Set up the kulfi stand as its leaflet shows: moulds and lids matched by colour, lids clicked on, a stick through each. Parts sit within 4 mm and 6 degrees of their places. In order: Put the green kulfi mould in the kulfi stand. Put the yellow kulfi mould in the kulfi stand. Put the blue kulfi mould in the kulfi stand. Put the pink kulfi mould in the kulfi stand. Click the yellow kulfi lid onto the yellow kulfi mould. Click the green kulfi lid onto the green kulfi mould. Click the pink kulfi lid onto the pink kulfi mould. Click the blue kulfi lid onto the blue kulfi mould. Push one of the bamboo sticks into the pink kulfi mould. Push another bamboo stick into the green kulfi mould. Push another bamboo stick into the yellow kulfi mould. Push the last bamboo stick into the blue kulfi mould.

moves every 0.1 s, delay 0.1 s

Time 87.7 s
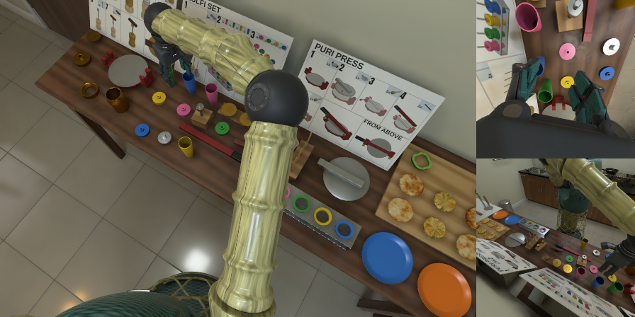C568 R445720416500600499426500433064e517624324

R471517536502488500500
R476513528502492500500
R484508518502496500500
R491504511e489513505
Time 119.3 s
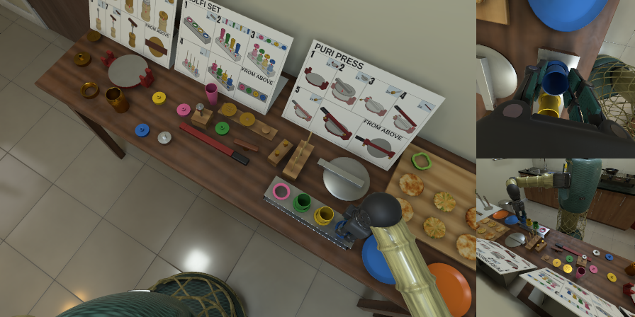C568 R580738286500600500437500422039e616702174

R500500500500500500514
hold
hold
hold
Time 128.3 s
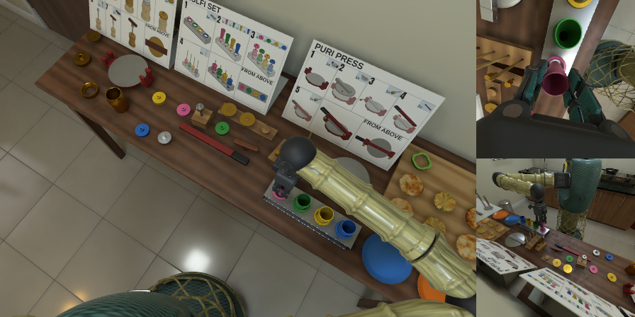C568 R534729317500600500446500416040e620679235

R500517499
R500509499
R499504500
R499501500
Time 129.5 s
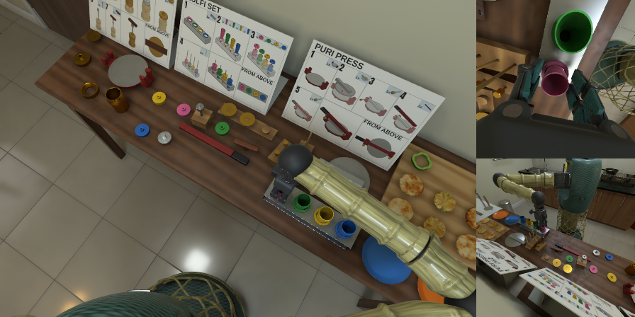C568 R534738317500600500445500416057e621681234

R493476503500500500507
R481469510
R466475519e488484545
R452489527
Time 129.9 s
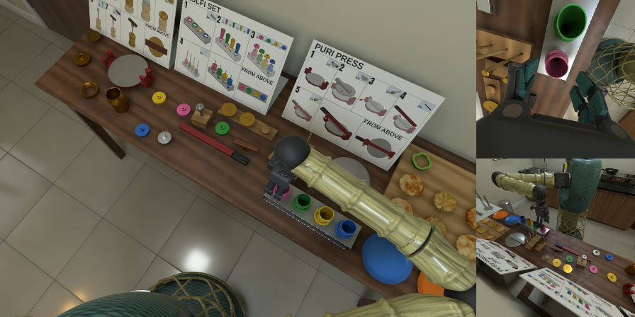C568 R529727320500600500445500416070e620677239

R445502530
R443505532
R442506531e465484566
R442507532e462488563
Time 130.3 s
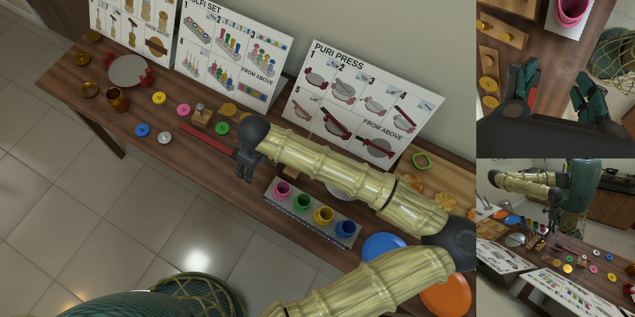C568 R506727333501600500445500416070e609669267

R443507532e459490559
R443507532e456492556
R442507532e454494553
R443507532e452496549
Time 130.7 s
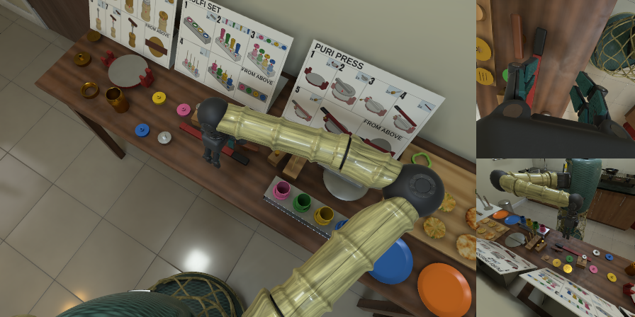C568 R485730346501600500445500416070e591664294

R444507534e451498545
R445507535e449501542
R446507536e449502538
R448507538e449503534
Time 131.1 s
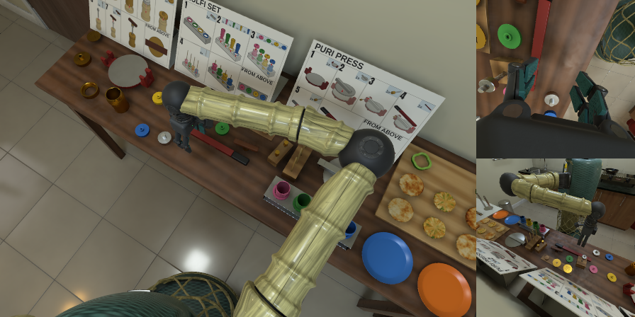C568 R458733362501600499445500416070e570663314

R451507541e448504531
R453508544e448506528
R458507548501500501500e450508524
R465507553e451509521
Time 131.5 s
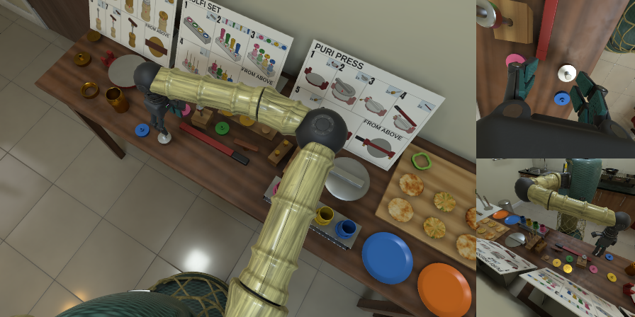C568 R437736381501600499446500416070e547664328

R473507557e455510517
R478508558e455510515
R484511552e460512512
R488512542e467512509
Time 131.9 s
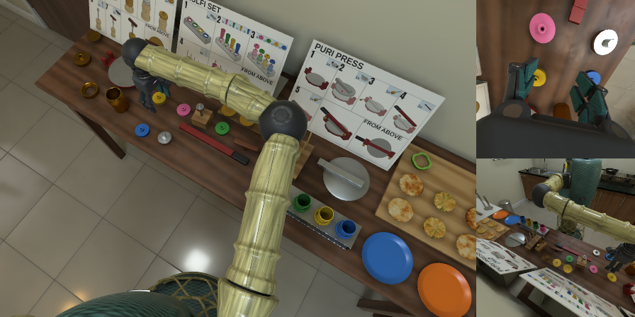C568 R427738402500600498445499416070e526669336

R493513528e478511506
R496512515
R500509507
hold
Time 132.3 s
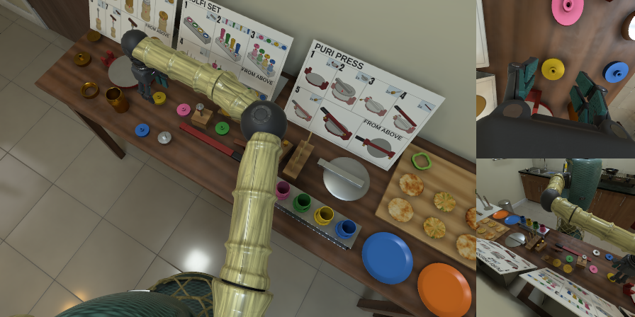C568 R423743415500600499445499416070e514673339

R500501501
R500500500
hold
hold
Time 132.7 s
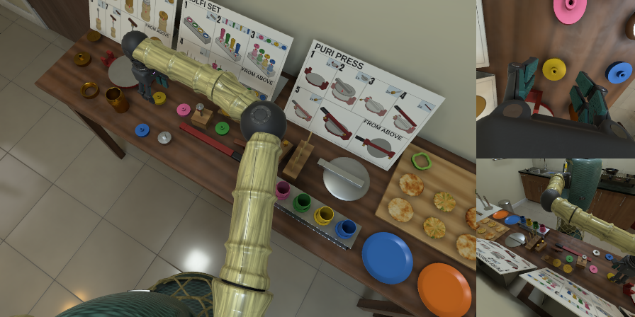C568 R423744415500600500445500416070e514674340

hold
R499508501
R499517502
R500523502e497514502
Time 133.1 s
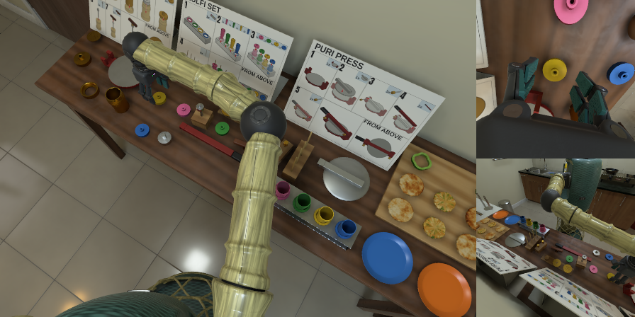C568 R422747415500600500446500416070e514674340

R500523501e499514501
R500518500e499511501
R500510499
R500504499
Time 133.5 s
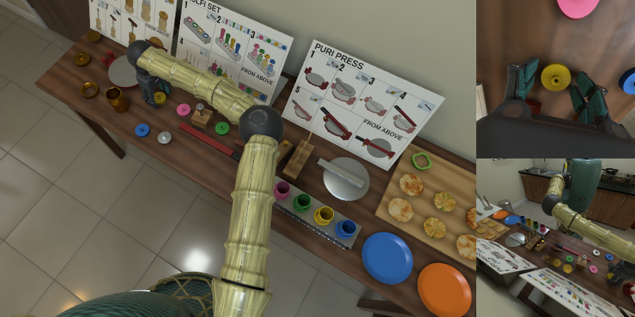C568 R423755416500600500445500416070e513679340

hold
hold
R500499500500500500472
hold
hold
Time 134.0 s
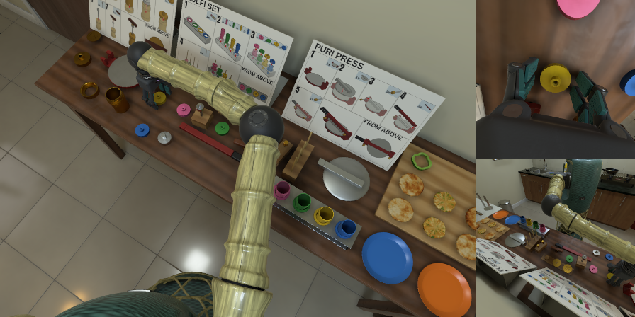C568 R423756416500600500446500416068e513680340

hold
hold
hold
R500500500500500500491
hold
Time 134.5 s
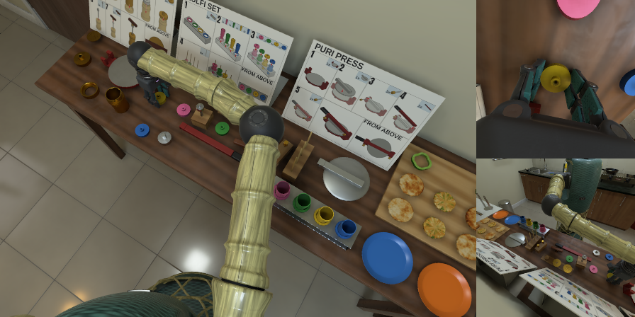C568 R423756416500600500446500416049e513680340

hold
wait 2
R500490499
R501479497
R506465488e515481496
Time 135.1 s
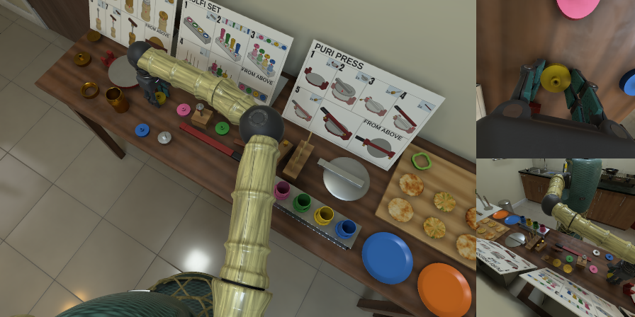C568 R423755416500600500446500416048e514679340

R513460476e527477493
R521467462e542479488
R526478449e549483485
R529488443e552488482
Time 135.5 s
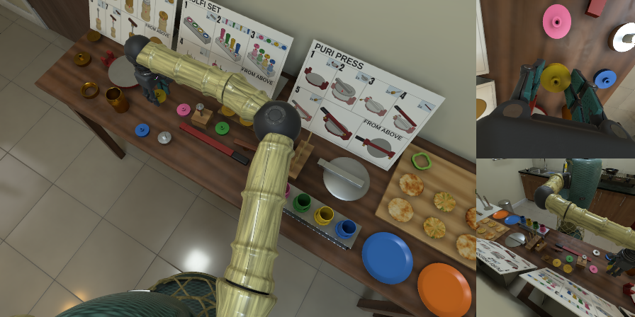C568 R428740406500600501445501416048e525670337

R531492443e550489480
R535494444e550493478
R540493447e552493474
R545494451e552496471
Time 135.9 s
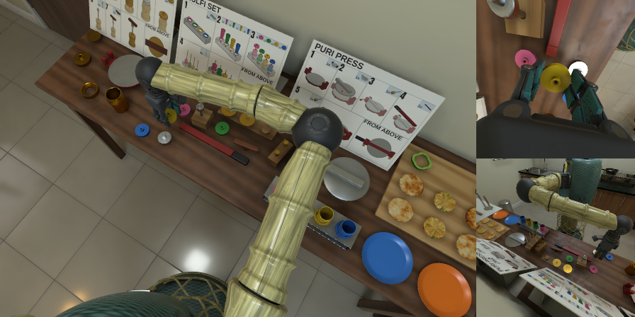C568 R441736382500600502445501416048e548665328

R548494454e552499468
R549494457e551499465
R551494458e550499461
R553494460e550501457
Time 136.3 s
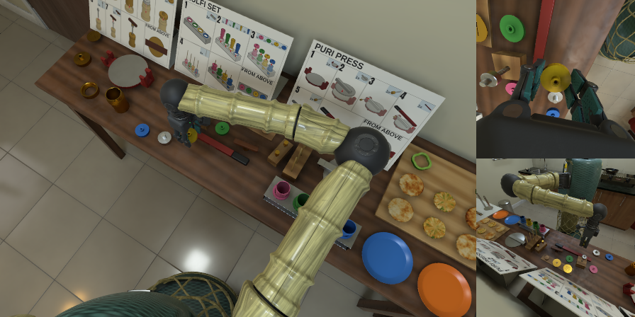C568 R461733362499600501445501416048e570663314

R554493462e548504454
R555494463499500499500e547505450
R555494464e544506447
R556493465e543508442
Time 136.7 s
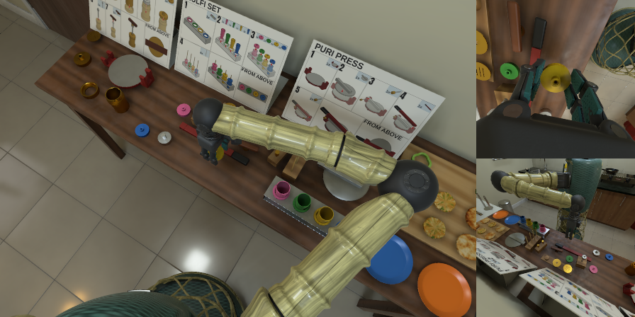C568 R484731345500600501445501416048e592665293

R557494466e541512438
R557494467e538515435
R557494467e533517433
R557494467
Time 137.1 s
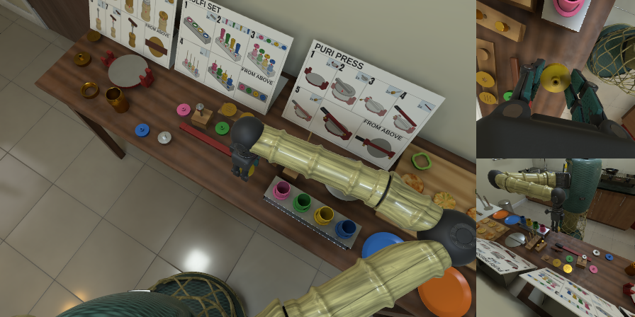C568 R508728330499600501445500416048e610670266

R557494467
R558493468
R557493468
R555494468
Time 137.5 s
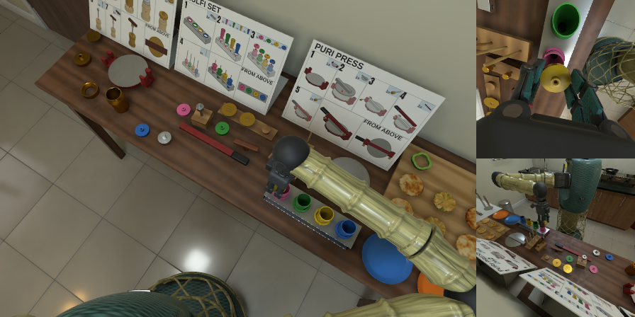C568 R532726316499600501445500416048e620679235

R552495470
R545495475
R535496480e499515460
R524497486
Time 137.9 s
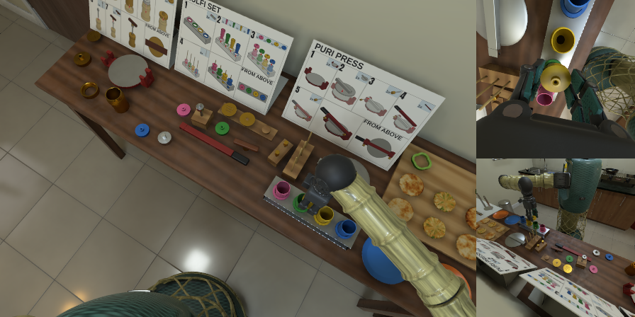C568 R554723303499600501446500416048e623690207

R514498492
R506499497
hold
R500500500
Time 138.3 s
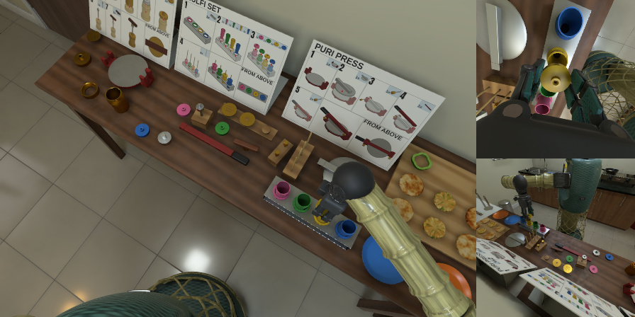C568 R561722299500600500445500416048e622693200

hold
hold
hold
R504506497
R509513494
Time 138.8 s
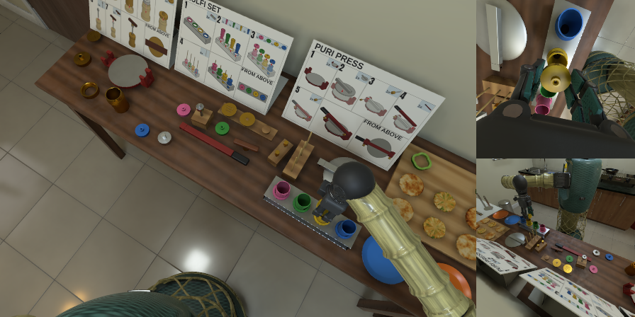C568 R562723299500600500446500416048e622693199

R509519494
R505521496
R501517499
R499510500
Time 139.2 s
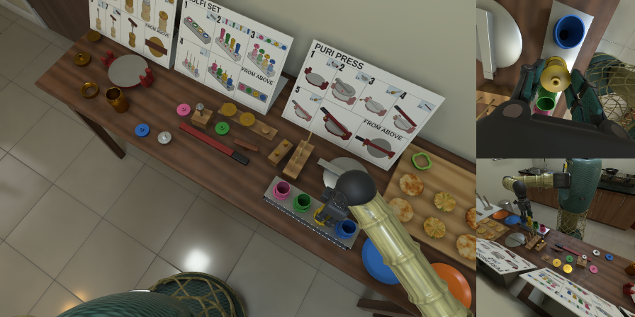C568 R565731297500600499446499416048e621695194

R500507499
R500508499
R500507500
R500506500
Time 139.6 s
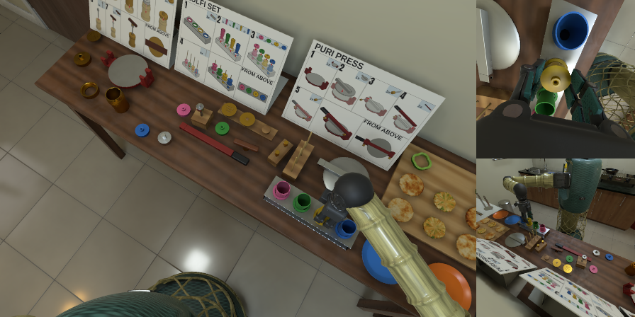C568 R565734297500600500446500416048e621696193

R500508500
R500508500
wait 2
R500504499
R500501499500500500500
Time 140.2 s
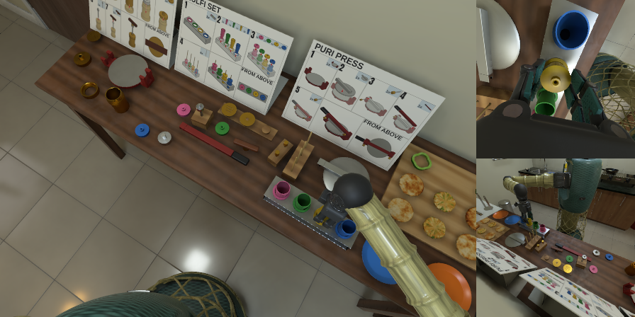C568 R565735297500600500445500416048e621696193

hold
R500501500
hold
hold
R500500500
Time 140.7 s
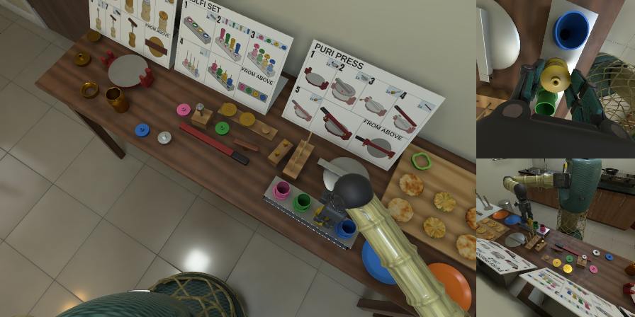C568 R565735297500600500445500416048e621696192

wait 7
R500500500500500500514
hold
hold
hold
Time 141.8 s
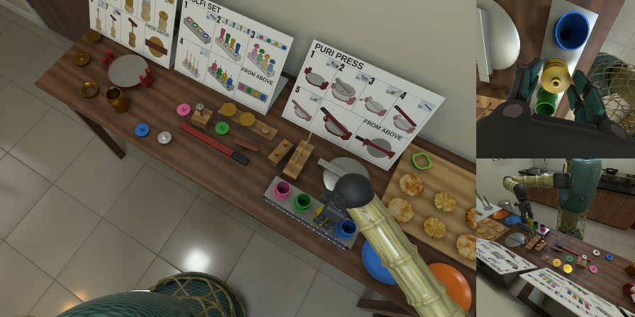C568 R565735297499600500445500416063e621696192

R499497500500500500507
R498489500500500499500
R495481502500500499489
R485474508
